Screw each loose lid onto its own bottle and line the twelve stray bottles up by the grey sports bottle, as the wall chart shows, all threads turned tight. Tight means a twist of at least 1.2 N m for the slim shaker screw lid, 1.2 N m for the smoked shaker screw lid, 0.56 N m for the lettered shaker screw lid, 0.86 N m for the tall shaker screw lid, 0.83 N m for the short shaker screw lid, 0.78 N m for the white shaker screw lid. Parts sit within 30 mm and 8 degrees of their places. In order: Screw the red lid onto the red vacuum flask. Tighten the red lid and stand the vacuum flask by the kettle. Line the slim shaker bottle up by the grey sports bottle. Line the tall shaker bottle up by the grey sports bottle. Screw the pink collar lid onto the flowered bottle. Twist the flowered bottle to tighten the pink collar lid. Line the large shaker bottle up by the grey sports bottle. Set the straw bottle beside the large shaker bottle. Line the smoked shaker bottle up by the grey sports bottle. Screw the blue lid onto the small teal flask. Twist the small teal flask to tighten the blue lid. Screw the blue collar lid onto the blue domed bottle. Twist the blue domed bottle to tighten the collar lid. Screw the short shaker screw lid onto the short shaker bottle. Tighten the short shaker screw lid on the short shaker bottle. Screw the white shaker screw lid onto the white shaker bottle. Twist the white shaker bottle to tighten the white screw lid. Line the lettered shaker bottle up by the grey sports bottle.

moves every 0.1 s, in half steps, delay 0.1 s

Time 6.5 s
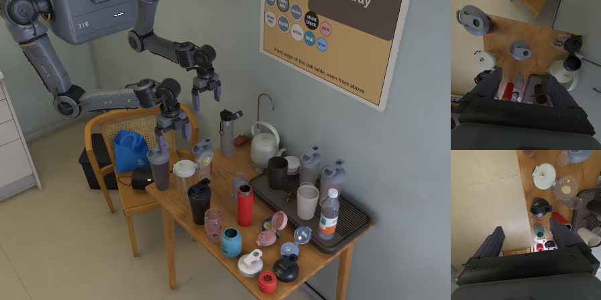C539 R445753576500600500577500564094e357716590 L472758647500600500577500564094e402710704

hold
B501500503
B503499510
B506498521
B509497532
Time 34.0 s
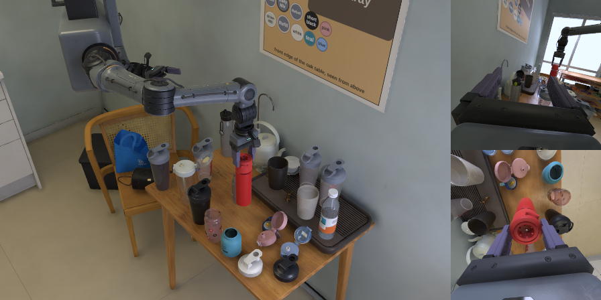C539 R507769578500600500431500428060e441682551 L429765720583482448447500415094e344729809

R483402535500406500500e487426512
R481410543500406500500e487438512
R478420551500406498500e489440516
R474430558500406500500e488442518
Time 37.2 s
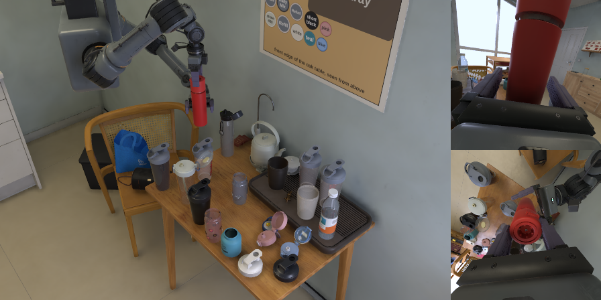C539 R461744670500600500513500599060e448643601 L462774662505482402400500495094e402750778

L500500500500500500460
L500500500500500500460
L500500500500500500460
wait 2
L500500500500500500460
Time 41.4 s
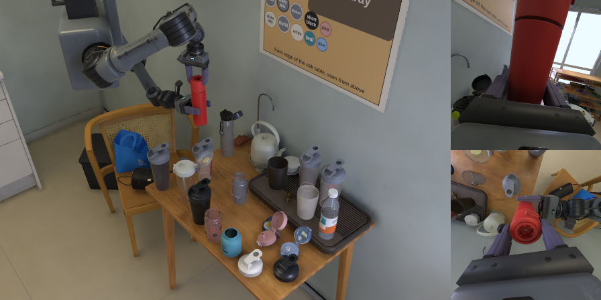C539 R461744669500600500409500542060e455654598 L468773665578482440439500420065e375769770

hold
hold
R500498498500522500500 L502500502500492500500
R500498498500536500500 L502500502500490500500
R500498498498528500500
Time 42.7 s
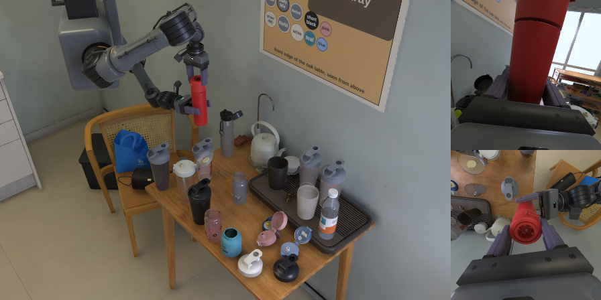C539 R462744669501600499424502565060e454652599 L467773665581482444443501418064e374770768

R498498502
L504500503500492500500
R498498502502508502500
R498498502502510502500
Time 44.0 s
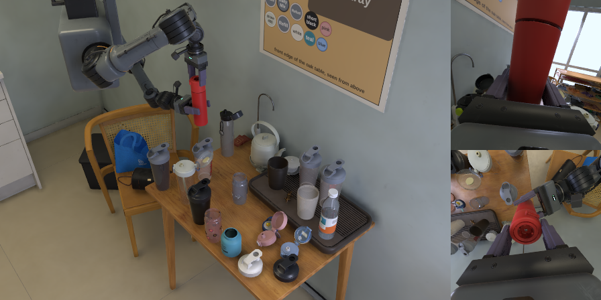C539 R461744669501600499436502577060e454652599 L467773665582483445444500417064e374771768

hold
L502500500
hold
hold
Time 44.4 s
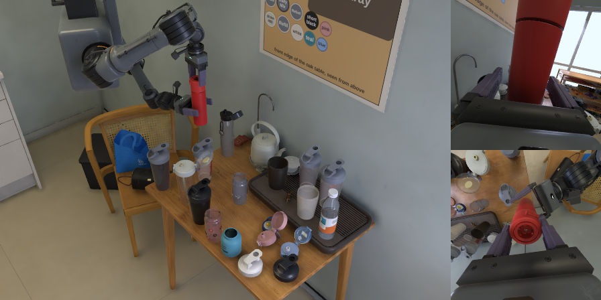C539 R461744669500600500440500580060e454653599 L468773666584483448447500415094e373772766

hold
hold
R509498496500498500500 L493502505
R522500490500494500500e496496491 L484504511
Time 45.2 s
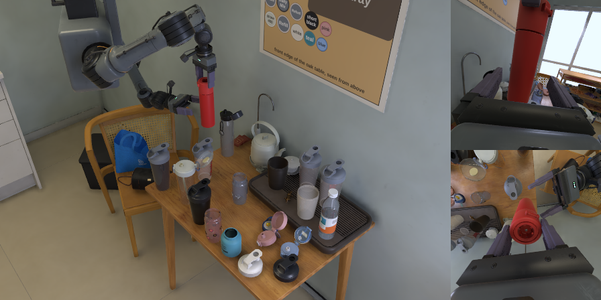C539 R474745664500600500429500570060e454653595 L457775672584483448448500415094e365770773

R574526468500468500500 L425510556
R567534473500468498500 L432504566e453460560
R558544477500466498500 L444494574e460450565
R551550480500466500500 L455482583e464440568
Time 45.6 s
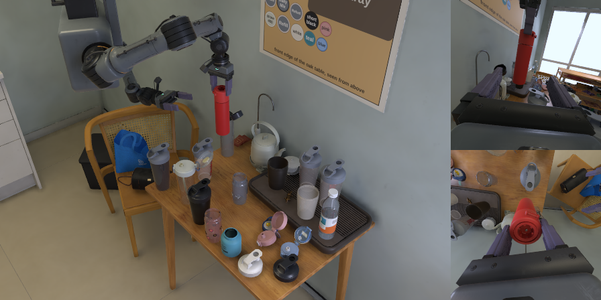C539 R488751658500600501416500553060e455656595 L443776684584483448448500415094e356764783

R544558482500466500500 L464474587
R538566485500468498500e522546504 L470472588
R531576486500468498500e524556503 L470472588
R525578489500468500500e524564503 L473474584498502498500
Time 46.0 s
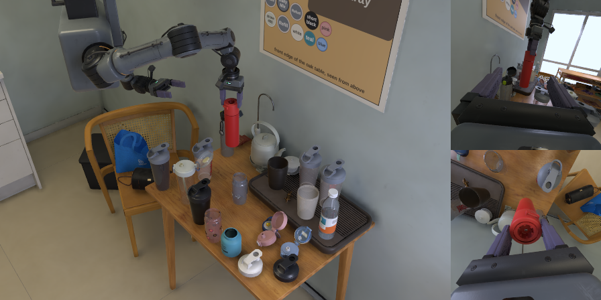C539 R498768654500600501404500527060e461667597 L434770706584483448447500415094e346744801

R518576491500472500500 L478476571
R513568495500478500500e515550505 L482480558
R507546495500486500500e510540500 L488488538
R504528499500494500500e506528499 L493494523
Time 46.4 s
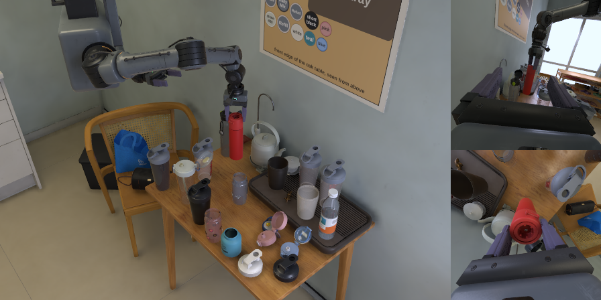C539 R501783653500600501401500510060e464679597 L430766719583482447447500415094e342731807

L498496510
R500500500
hold
hold
R500498500500498500500
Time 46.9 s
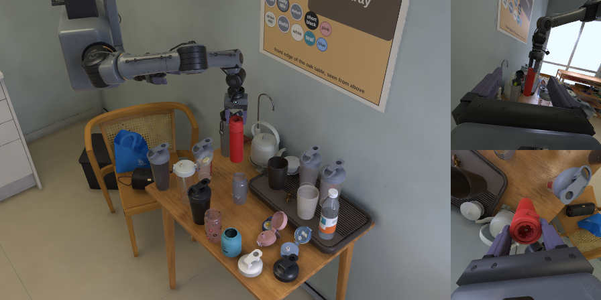C539 R501784653500600501400500510060e465680597 L429765720583482448447500415094e342730808

hold
R500498500500500500500
hold
R500500500
R502510500
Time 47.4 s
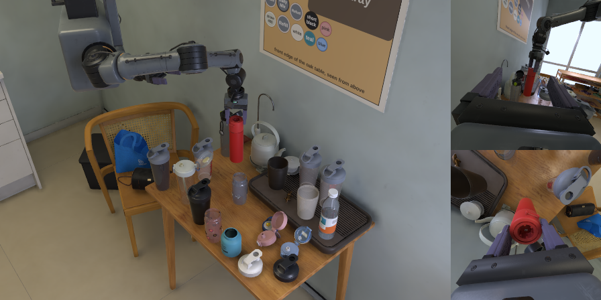C539 R501784653500600501400500509060e465680597 L429765720583482448447500415094e342730808

R504524499
R504544499498500500500
R504558499
R502558502
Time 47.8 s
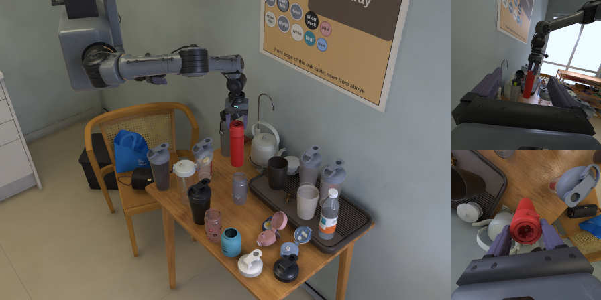C539 R502794653500600500400500509060e466686600 L429765720583482448447500415094e342730808

R501548504
R502532513
R500520520
R501508527
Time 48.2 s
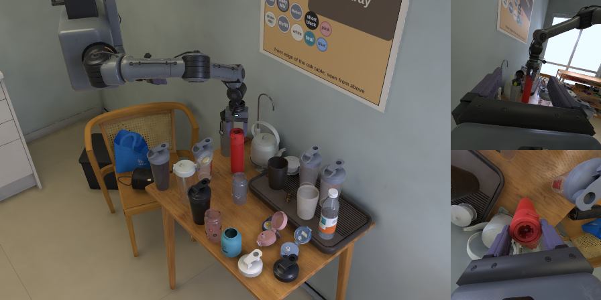C539 R502801655500600500400500509060e467691602 L429765720583482448447500415094e342730808

R500500529
R502498531
R502498531
R500498531e500496531
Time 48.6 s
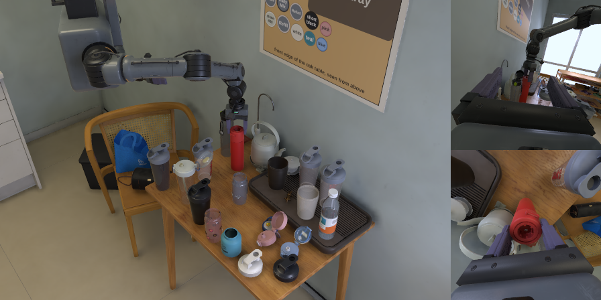C539 R502802661500600500400500509060e467693608 L429765720583482448447500415094e342730808

R501498527
R501502525 L500500500
R500504518
R500504510
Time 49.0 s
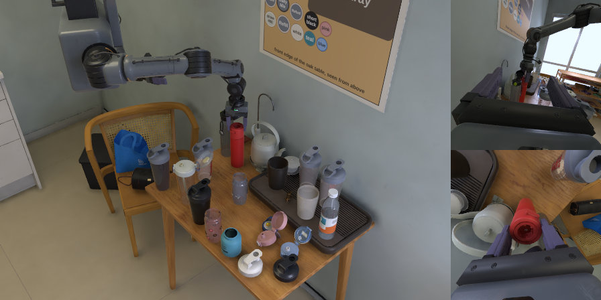C539 R502803667500600500400500509060e467694615 L429765720583482448447500415094e342730808

hold
hold
hold
R500502502500500500513
hold
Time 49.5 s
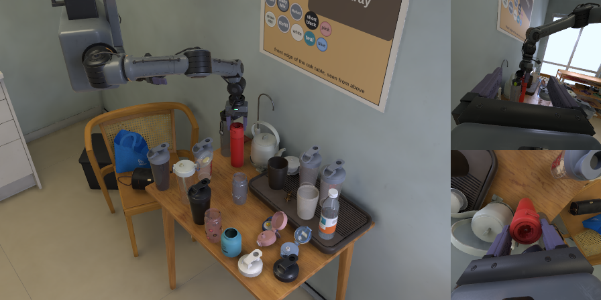C539 R502803668500600500400500509060e467694615 L429765720583482448447500415094e342730808

hold
hold
R500500498
hold
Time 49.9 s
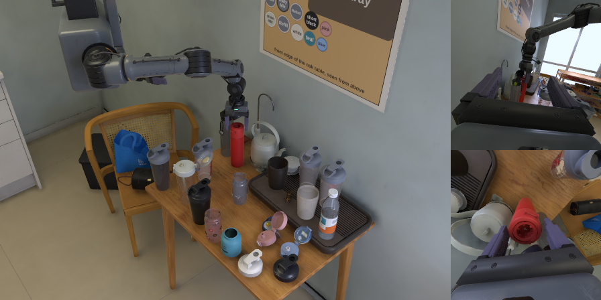C539 R502803668500600499400500509073e467694615 L429765720583482448447500415094e342730808

hold
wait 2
R500490500
R500476500
R500462500
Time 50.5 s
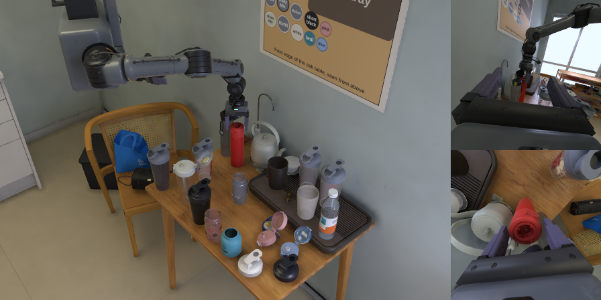C539 R502802668500600500400500509073e467694615 L429765720583482448447500415094e342730808

R498454498
R496456497
R487468491500504502500
R469488483500520500500
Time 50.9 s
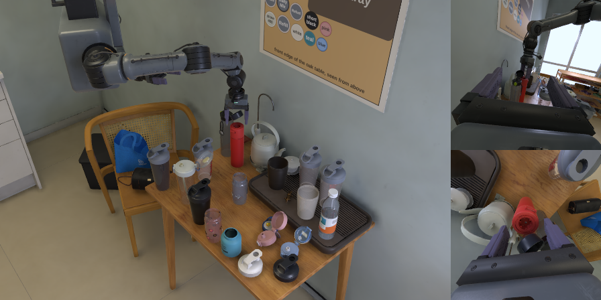C539 R502793667500600500400500509073e467688612 L429765720583482448447500415094e342730808

R451504472500540500500
R438510463500562500500e497510436
R433512460502576500500e493512433
R436512463502574500500
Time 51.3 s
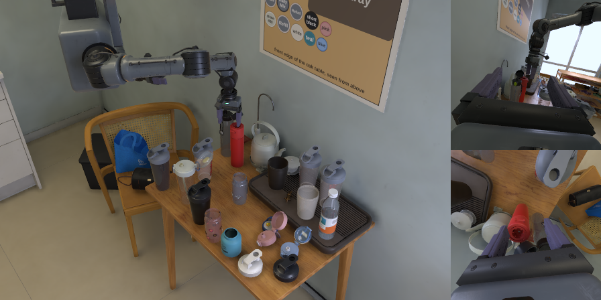C539 R492792662500600500407500538073e466688602 L429765720583482448447500415094e342730808

R444510466500564500500
R458506475500544500500
R473504484500524502500
R487502493
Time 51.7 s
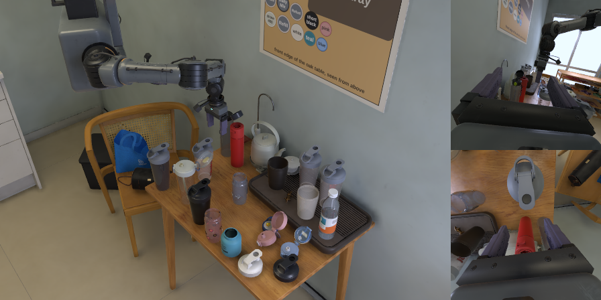C539 R479795654501600500436500577073e464692590 L429765720583482448447500415094e342730808

hold
R500500500500500500500
hold
hold
R491500494500500500483
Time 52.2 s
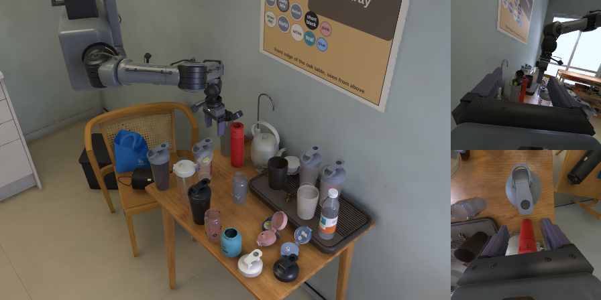C539 R478795653500600500438500578073e464692589 L429765720583482448447500415094e342730808

R480502488
R464506478
R451512472500502500500e491500474
R458528475e494510480
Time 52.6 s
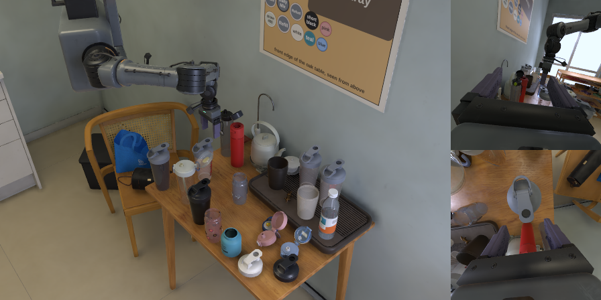C539 R471796649500600500438500579061e463692584 L429765720583482448447500415094e342730808

R475540485
R487544493
R496540497
R500530498
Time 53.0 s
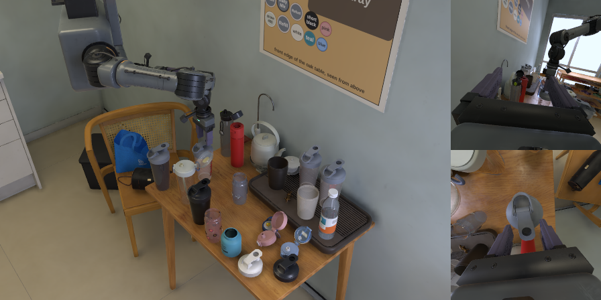C539 R467805647500600500438500579056e463698584 L429765720583482448447500415094e342730808

R500522500
hold
R500504500
hold
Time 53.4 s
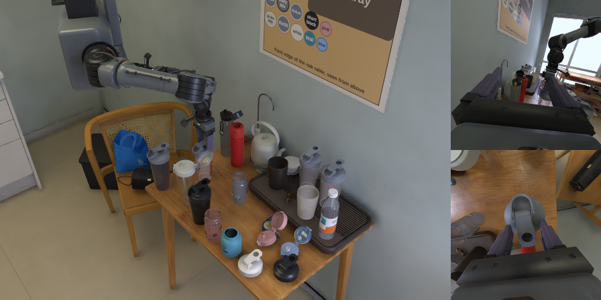C539 R467808647500600500438500579056e463700584 L429765720583482448447500415094e342730808

hold
R500498500500500500460
R500498500500500500460
R500500500500500500460
hold
R500500500500500500460
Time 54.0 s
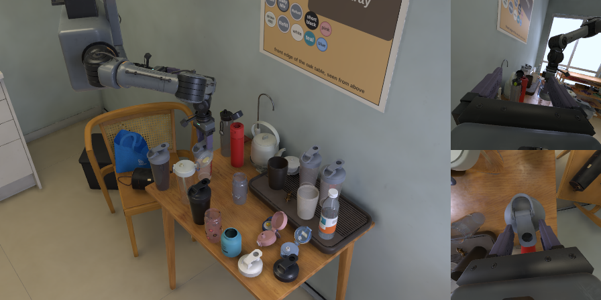C539 R467808647500600500438500579038e463700584 L429765720583482448447500415094e342730808

R500500500500500500466
hold
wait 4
R500490500
R500478500
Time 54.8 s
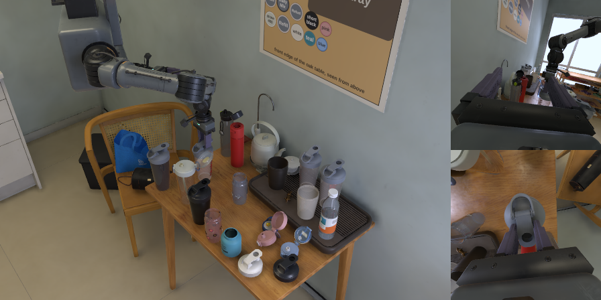C539 R467808647500600500438500579034e463700584 L429765720583482448447500415094e342730808

R500466500
R500458502
R500462510e501474504
R500474522e506480520
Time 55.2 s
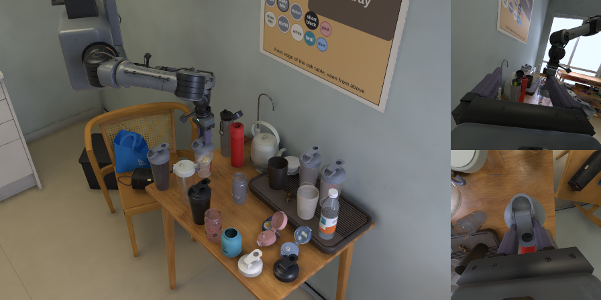C539 R467801647500600500438500579034e462696582 L429765720583482448447500415094e342730808

R495486546500498502500e514490544
R493494566
R491496574500498500500
R492496570500496498500
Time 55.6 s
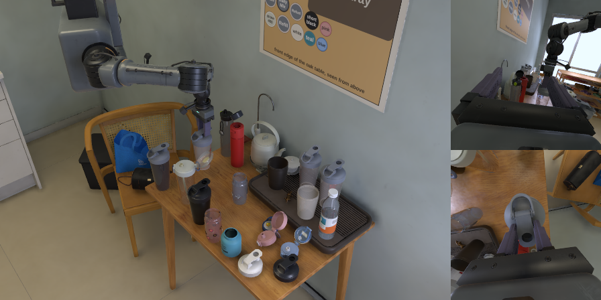C539 R466798656500600500438500578034e465694591 L429765720583482448447500415094e342730808

R494498550
R496500530
R500500512
hold
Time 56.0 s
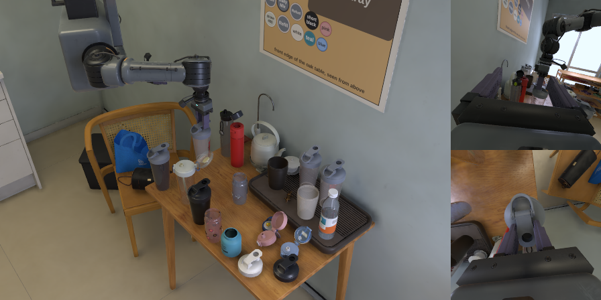C539 R464797668500600500436500577034e467695602 L429765720583482448447500415094e342730808

R500498500
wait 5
R502500498
hold
hold
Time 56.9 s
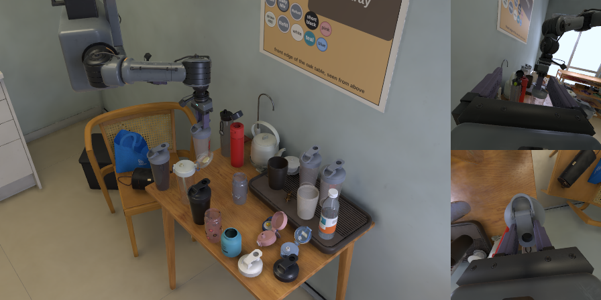C539 R465797668501600500436500577034e467695602 L429765720583482448447500415094e342730808

hold
R498500508
R498502518500500502500
R496510530
R497520534
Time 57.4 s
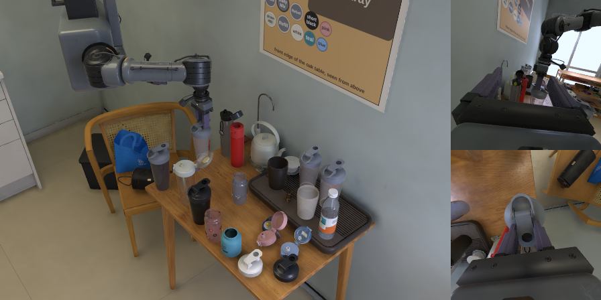C539 R464798670500600500436500577034e467696604 L429765720583482448447500415094e342730808

R497530526500498500500
R498536512e500518520
R500532502e500510512
R500524500e499514504
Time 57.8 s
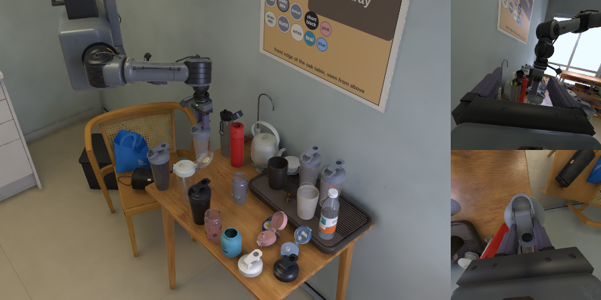C539 R464805675499600500436500577034e467700611 L429765720583482448447500415094e342730808

R500516500e500512502
R500510500
hold
hold
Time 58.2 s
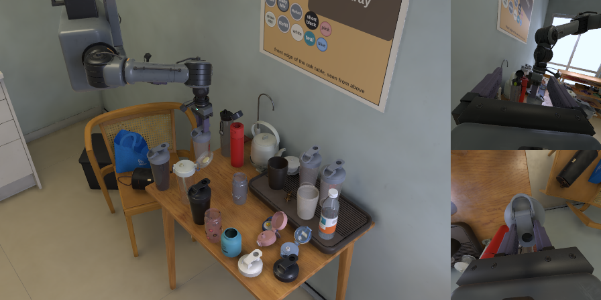C539 R464808675500600500436500577034e467702611 L429765720583482448447500415094e342730808

hold
R500502500500500500522
hold
hold
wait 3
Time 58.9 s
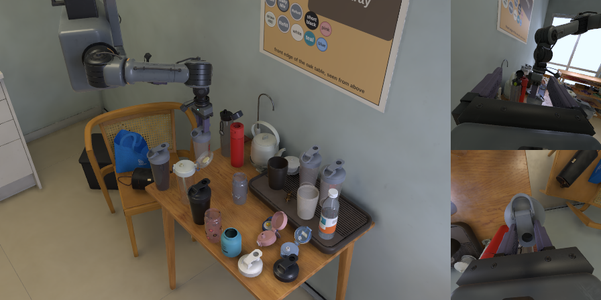C539 R464808675499600500436500577042e467702611 L429765720583482448447500415094e342730808

hold
hold
hold
hold
R500490500
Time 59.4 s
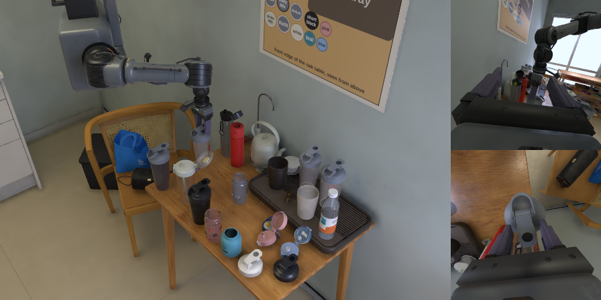C539 R464808675499600500436500577056e467702611 L429765720583482448447500415094e342730808

R500476500
R500460500
R501448496
R500442480
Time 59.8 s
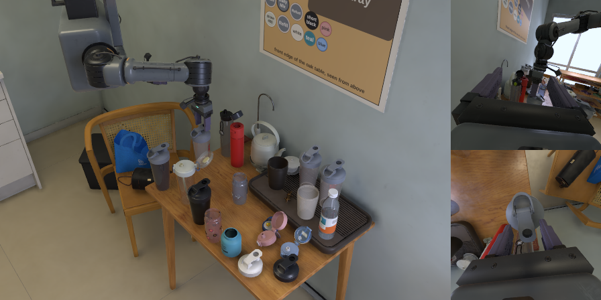C539 R464802675500600500436500577056e467698609 L429765720583482448447500415094e342730808

R500442459
R499450433e491458431
R499460412
R499470402500502500500
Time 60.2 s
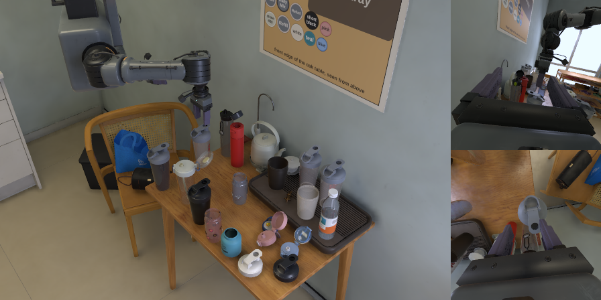C539 R464790664500600500436500577056e465689594 L429765720583482448447500415094e342729808

R498478398
R498482398
R498486398e452488405
R499490396e444490403
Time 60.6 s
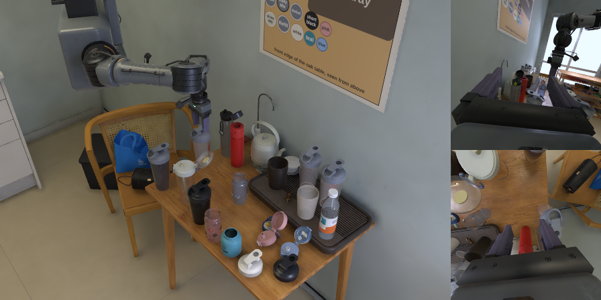C539 R464785644500600501436500577056e460688576 L429765720583482448447500415094e342729808

R498492398
R498494408
R497496422
R500496447
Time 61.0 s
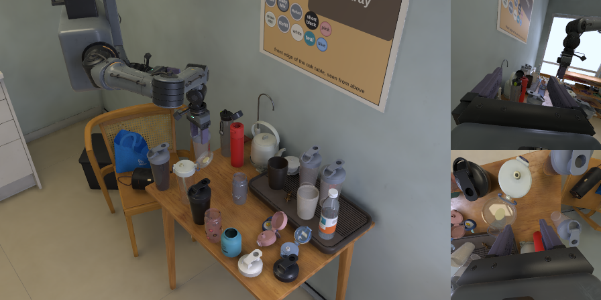C539 R464783622500600501436499577056e446687556 L429765720583482448447500415094e342730808

R500500469
R501500486
hold
R500500500
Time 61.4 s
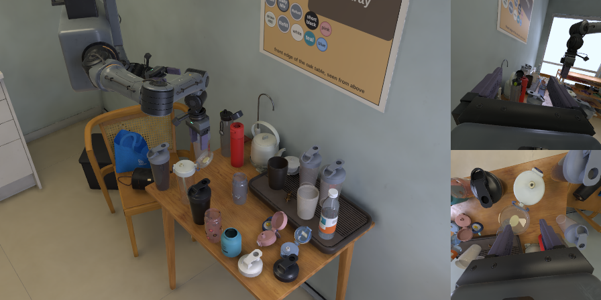C539 R464783613500600500436500577056e440689549 L429765720583482448447500415094e342730808

hold
B500499500
B499490500
B497476499
B496461499
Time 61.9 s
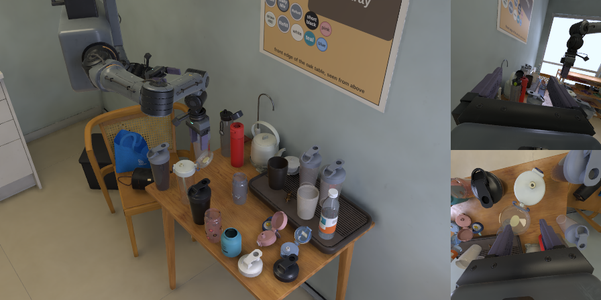C539 R464783612500600501436499577056e441688544 L429765718583482447447500415094e342730803

B495452499
B494449499
B494454499
B496465499
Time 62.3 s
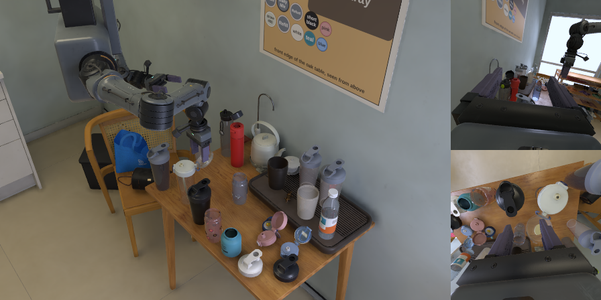C539 R466783592500600500437500577056e442688528 L432765699583482447446500416094e345730787

B498481499
hold
hold
hold
